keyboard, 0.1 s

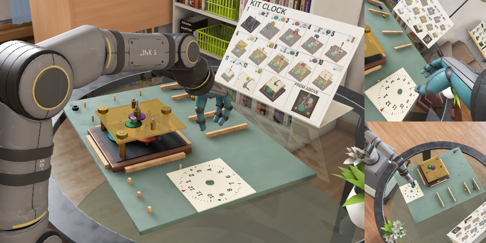R 76 482 856, 1 100 0, 77 -1 64, 32, tips 12 17 105, 20 62 106, 5 62 105. Base. Camera 649, 1 49 87, 100 -3 0

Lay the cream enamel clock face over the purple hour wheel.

> f5 q4 z25 thumb 0 -6 0 index 0 6 0 middle -1 5 0
